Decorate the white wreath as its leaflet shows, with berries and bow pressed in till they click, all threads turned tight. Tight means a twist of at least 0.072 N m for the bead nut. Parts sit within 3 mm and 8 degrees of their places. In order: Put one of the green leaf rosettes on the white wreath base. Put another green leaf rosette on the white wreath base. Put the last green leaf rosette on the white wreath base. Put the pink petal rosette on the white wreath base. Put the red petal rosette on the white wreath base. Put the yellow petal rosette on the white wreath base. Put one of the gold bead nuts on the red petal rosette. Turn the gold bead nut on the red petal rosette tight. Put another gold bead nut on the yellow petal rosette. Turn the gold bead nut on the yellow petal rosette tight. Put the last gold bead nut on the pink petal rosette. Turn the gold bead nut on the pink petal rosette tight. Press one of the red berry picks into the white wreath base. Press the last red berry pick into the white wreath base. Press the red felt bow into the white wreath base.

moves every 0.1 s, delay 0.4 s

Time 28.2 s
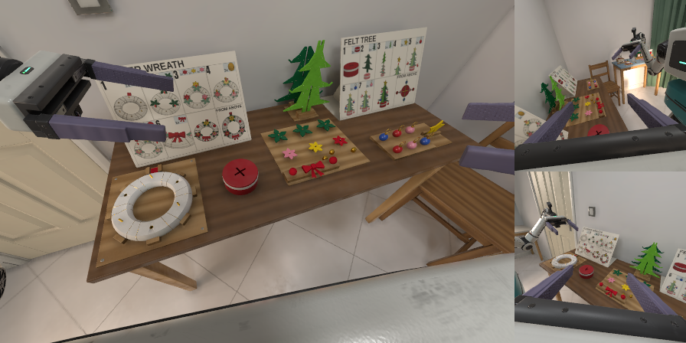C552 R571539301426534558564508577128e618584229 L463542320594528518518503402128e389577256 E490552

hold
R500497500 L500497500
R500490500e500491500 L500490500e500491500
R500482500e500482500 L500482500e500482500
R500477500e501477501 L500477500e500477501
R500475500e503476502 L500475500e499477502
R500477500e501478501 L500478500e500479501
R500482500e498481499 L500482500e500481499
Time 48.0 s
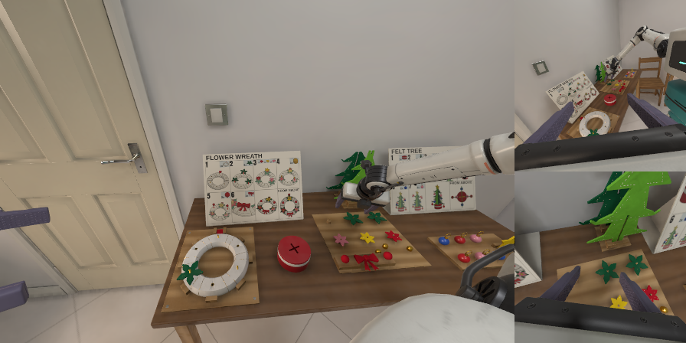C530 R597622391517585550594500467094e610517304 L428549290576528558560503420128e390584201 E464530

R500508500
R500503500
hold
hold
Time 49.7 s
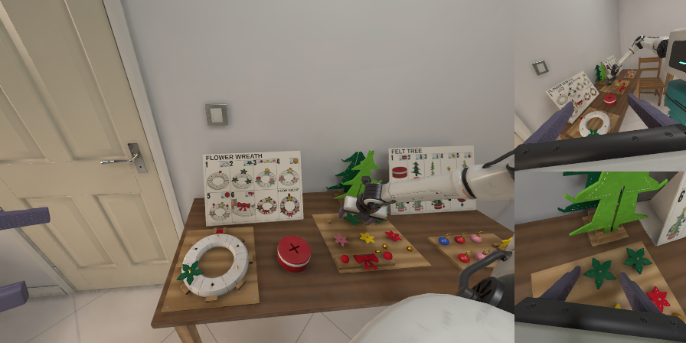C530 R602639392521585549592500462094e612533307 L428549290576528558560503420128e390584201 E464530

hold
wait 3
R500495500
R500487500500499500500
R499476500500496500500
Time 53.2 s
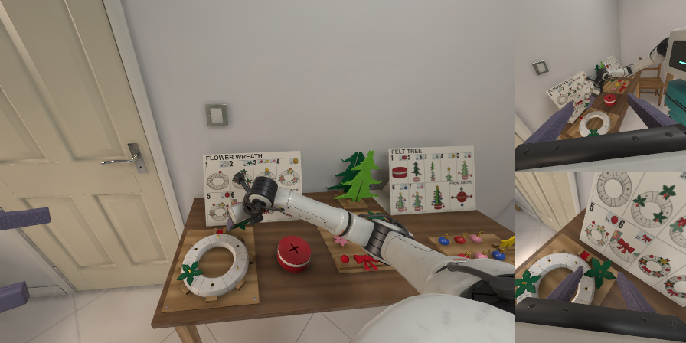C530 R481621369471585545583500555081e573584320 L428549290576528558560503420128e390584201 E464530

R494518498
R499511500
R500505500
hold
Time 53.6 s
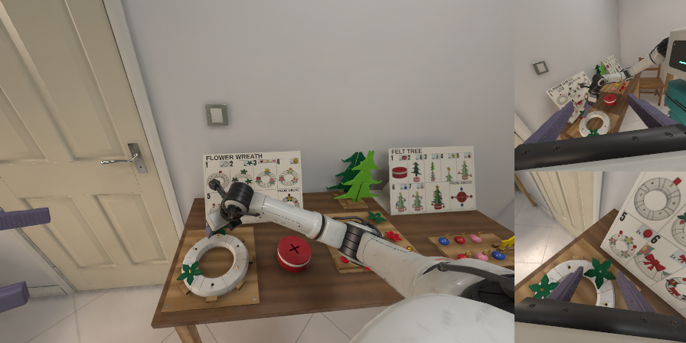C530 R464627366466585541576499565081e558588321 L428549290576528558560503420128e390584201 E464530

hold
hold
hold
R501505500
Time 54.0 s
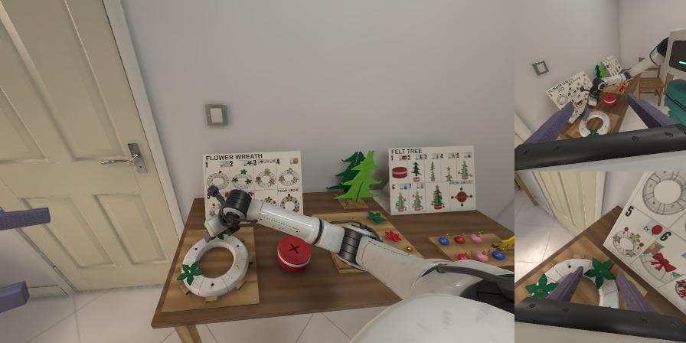C530 R464630366465584541576500565081e558589320 L428549290576528558560503420128e390584201 E464530

R501509499
R501511500
R500510500
R500508500
R500506500
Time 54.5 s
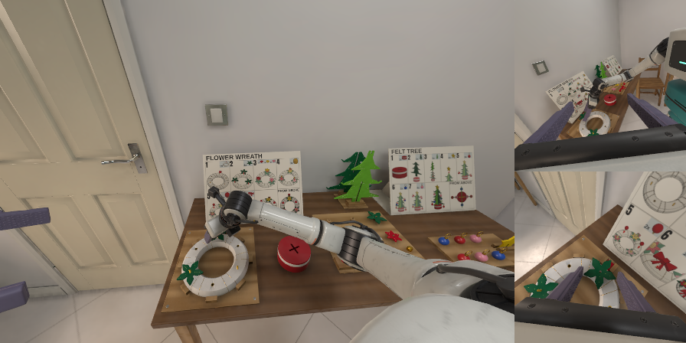C530 R464631366465584541576500565081e559589320 L428549290576528558560503420128e390584201 E464530

hold
hold
hold
R499500500500500500513
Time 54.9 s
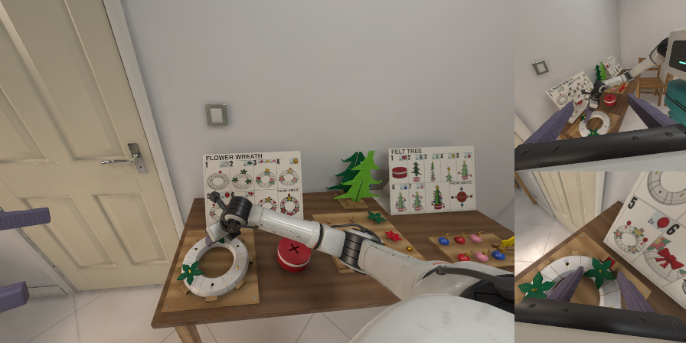C530 R464636366465584541576500565081e559590319 L428549290576528558560503420128e390584201 E464530

hold
R500500500
hold
hold
hold
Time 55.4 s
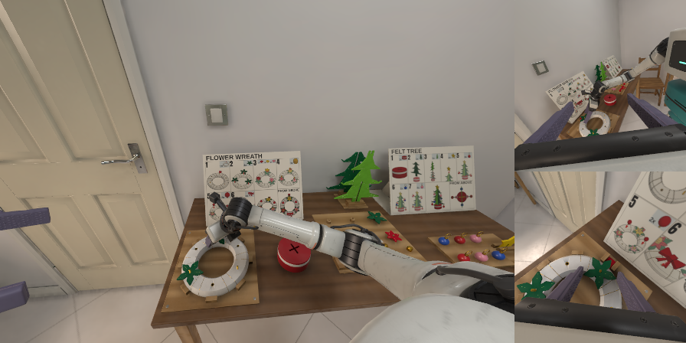C530 R464636366465584541576500565081e559591318 L428549290576528558560503420128e390584201 E464530

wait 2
R500490500500502500500
R502478500500505500500
R508468502500509500500
R519465505500512500500
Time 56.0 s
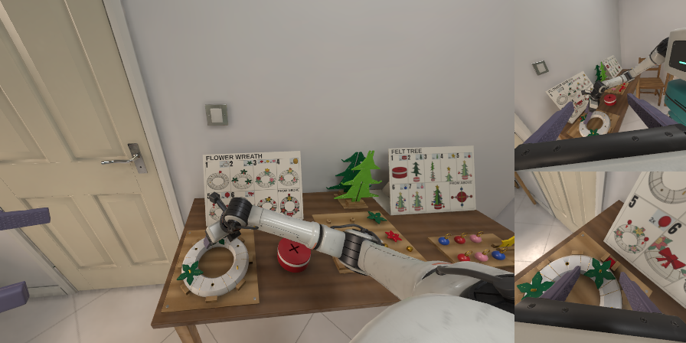C530 R464636366465584541576500565094e559591318 L428549290576528558560503420128e390584201 E464530

R534476508499514499500
R547491510499514499500
R552499511500514500500
R553500511500514500500
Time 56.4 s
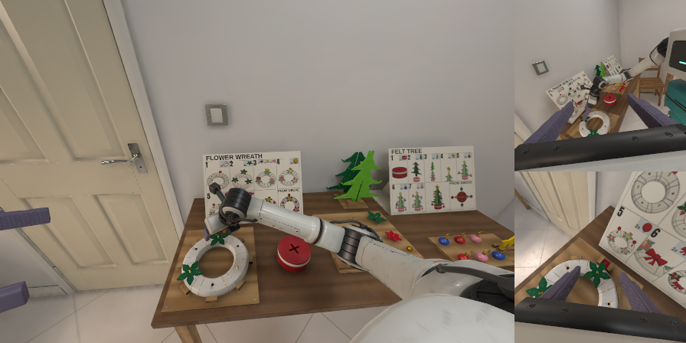C530 R467625367469584544582500557094e558589320 L428549290576528558560503420128e390584201 E464530

R553500511499513499500
R552501511499513499500
R552501511500513500500
R553501511500513500500
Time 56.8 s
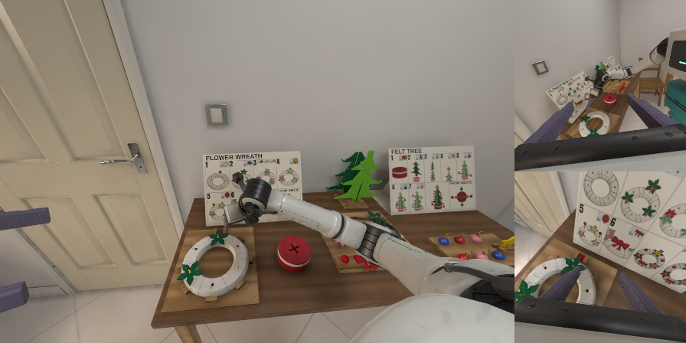C530 R490621372481585550593500535094e573585319 L428549290576528558560503420128e390584201 E464530

R553500511500513499500
R552500511500513499500e529484489
R552500510499513500500
R553501510499513500500
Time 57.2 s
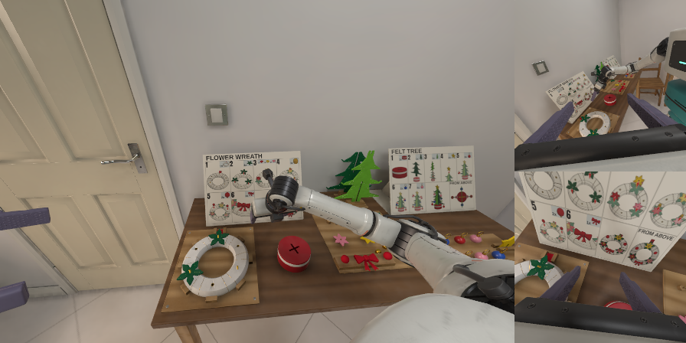C530 R514621376491585552599501516094e589579315 L428549290576528558560503420128e390584201 E464530

R553501511500513499500
R552501510500513499500
R546500509500511499500
R539499508500510500500
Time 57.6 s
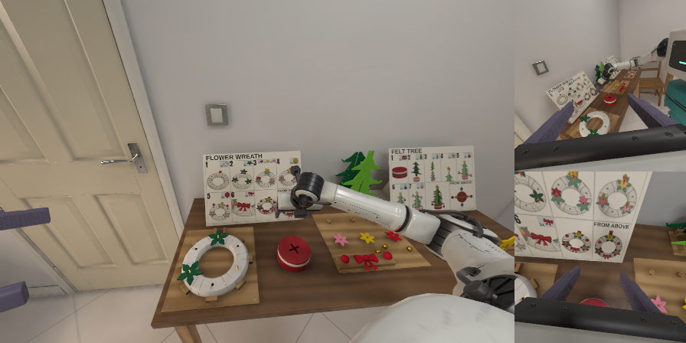C530 R534621380500585552600501499094e599573311 L428549290576528558560503420128e390584201 E464530

R536500507500509500500e510478494
R538500507499509500500e509501488
R544501508499511500500e508514485
R549500509500512499500
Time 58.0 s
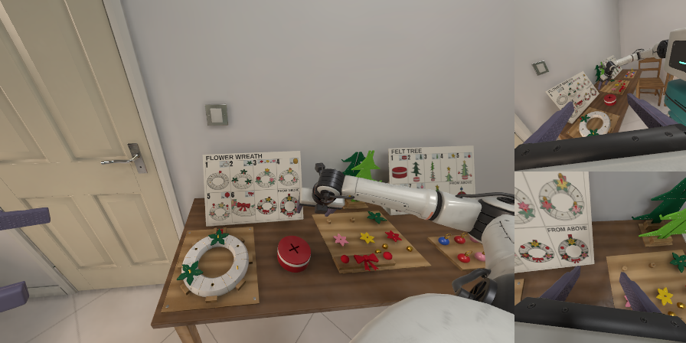C530 R556621385510585552598500481094e610558307 L428549290576528558560503420128e390584201 E464530

R552500510500513499500
R553500510500513499500
R553500510500513499500
R553500510500513499500
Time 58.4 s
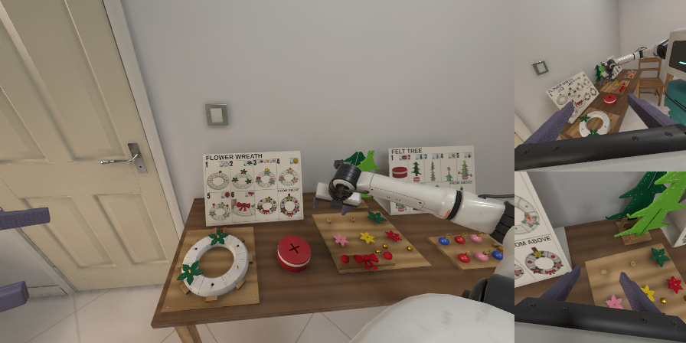C530 R576621389518586548593501464094e615558301 L428549290576528558560503420128e390584201 E464530

R553500510500514499500
R552500510500514499500
R552500510501513499500
R549502510501513500500
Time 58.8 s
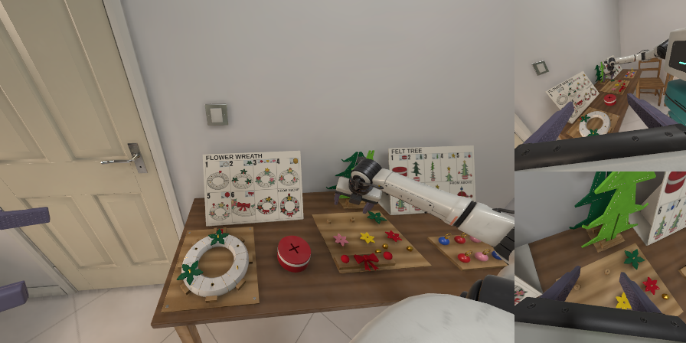C530 R597621393526586544586500448094e615562297 L428549290576528558560503420128e390584201 E464530

R545505509500513500500e496485513
R533513507500509499500
R518523505
R507525502
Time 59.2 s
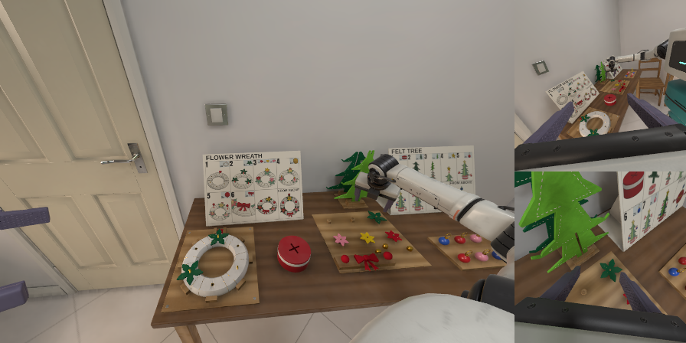C530 R623622397535586537571500430094e615561299 L428549290576528558560503420128e390584201 E464530

R502518501
R500511500
hold
hold
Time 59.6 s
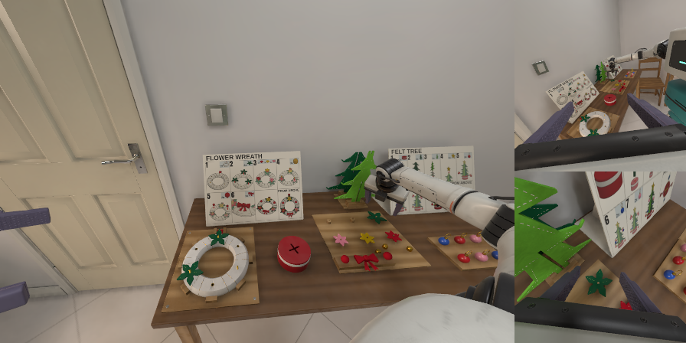C530 R633630399539586533565500424094e613559303 L428549290576528558560503420128e390584201 E464530

hold
hold
R500507500
R500514500500501500500
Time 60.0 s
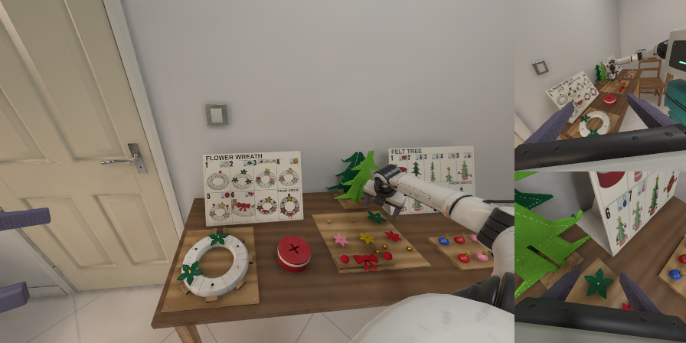C530 R633633399539586534566500425094e612561303 L428549290576528558560503420128e390584201 E464530

R500514500
R499509501
R499505500
hold
hold
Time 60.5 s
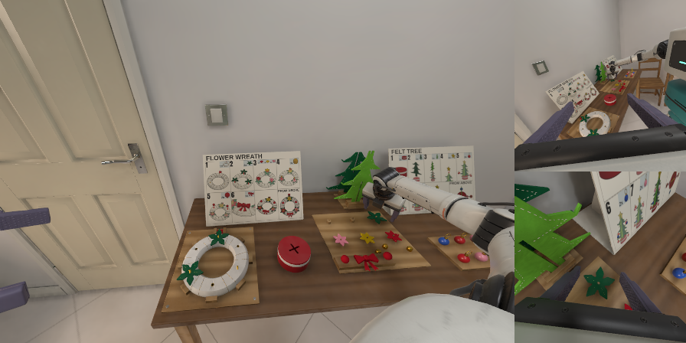C530 R633637399539586533565500424094e611562303 L428549290576528558560503420128e390584201 E464530

hold
R500500500500500500484
hold
hold
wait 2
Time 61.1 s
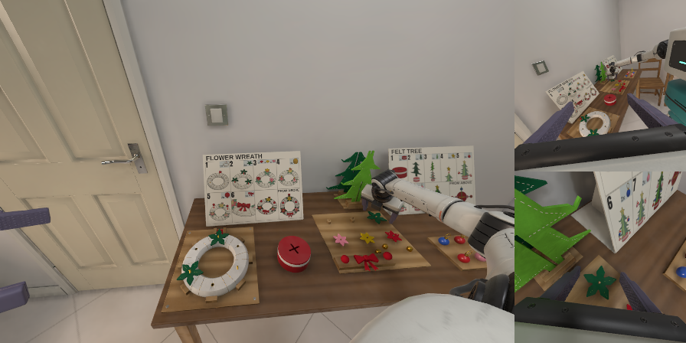C530 R633639399539586533565500424094e611564304 L428549290576528558560503420128e390584201 E464530

hold
Re501495501
Re503484503
Re503478505
Re501479506
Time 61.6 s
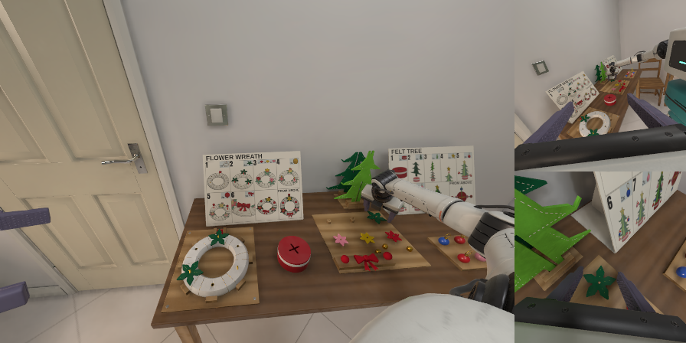C530 R633639399539586533565500424081e611564304 L428549290576528558560503420128e390584201 E464530

Re499482507
Re499486504
Re499488503
hold
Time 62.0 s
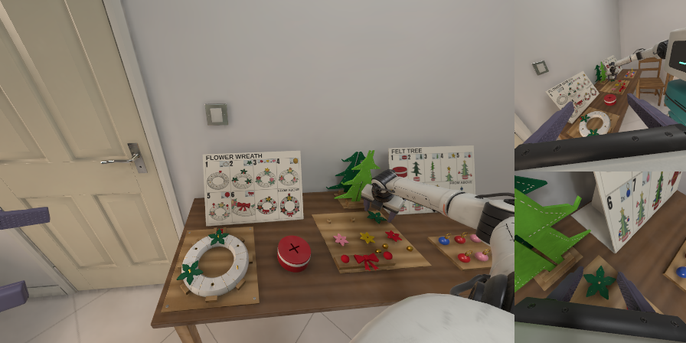C530 R633639399539586533565500424081e611558305 L428549290576528558560503420128e390584201 E464530

Re498492504
hold
R501499501
Re499495502
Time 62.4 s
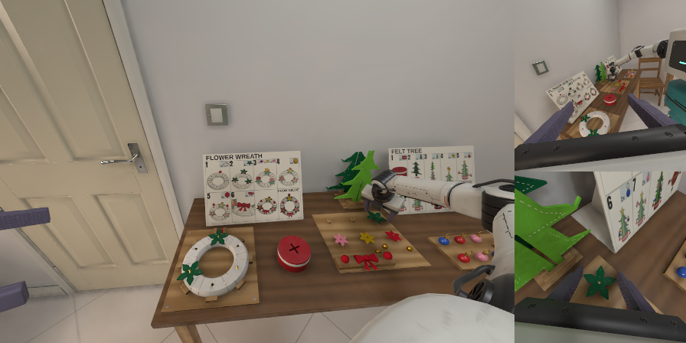C530 R633639399539586533565500424081e611551308 L428549290576528558560503420128e390584201 E464530

hold
hold
R500501499500500500500
Re500494502
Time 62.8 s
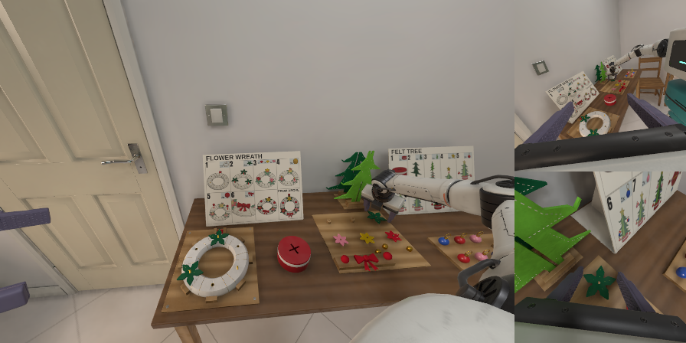C530 R633639399539586533565500424081e610549309 L428549290576528558560503420128e390584201 E464530

hold
hold
R501497499
R500489500500499500500
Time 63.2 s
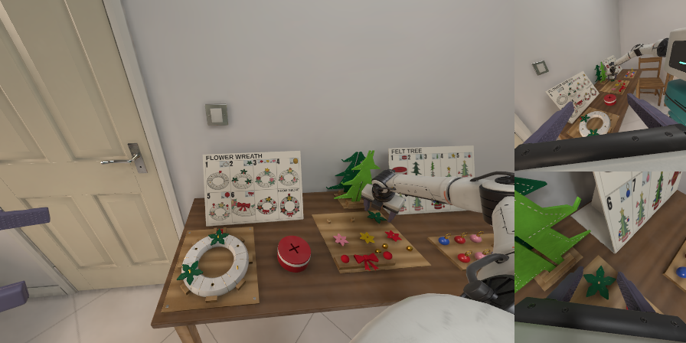C530 R633639399539586533565500424081e610548309 L428549290576528558560503420128e390584201 E464530

R499477500500496500500
R496465500500492500500
R488462497500489500500e513474484
R471472490500487500500e512478482
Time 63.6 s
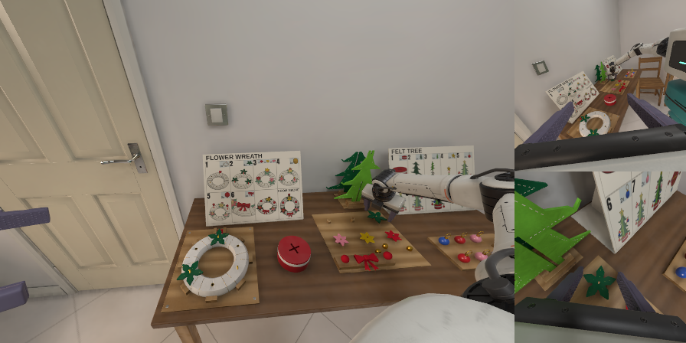C530 R633638399539586534565500424081e610546310 L428549290576528558560503420128e390584201 E464530

R458485485499486500500e509481484
R452494482499487500500
R450499482500488501500
R449501482500488501500
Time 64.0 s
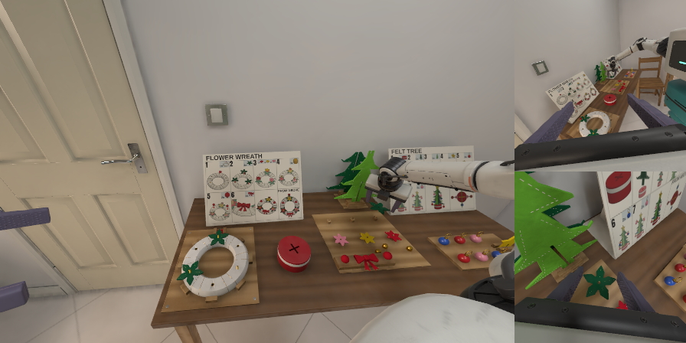C530 R628623398534585539575500433081e614537305 L428549290576528558560503420128e390584201 E464530

R449501481499488500500
R449501481499488500500
R450501481500488501500
R450501481500488501500
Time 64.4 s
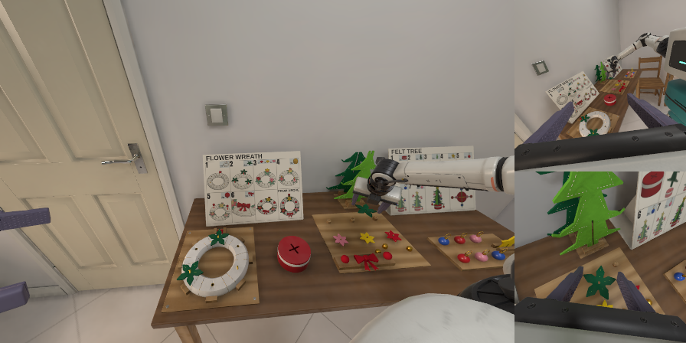C530 R604621389525585546588500452081e617529299 L428549290576528558560503420128e390584201 E464530

R450501481499488500500
R449501481499488500500
R449501481500488500500
R449501481500489501500
